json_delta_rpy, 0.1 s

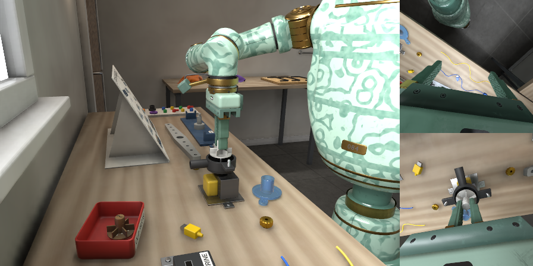R 411 -181 134, 0 1 -100, -38 -92 0, 16. L 320 249 287, -1 0 -100, -1 100 0, 110. Base. Camera 847 328 366, -57 -77 -30, -81 59 0

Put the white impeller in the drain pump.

{"right": {"position": {"x": -0.3, "y": 0.2, "z": -2.4}, "grip": 0.00}}
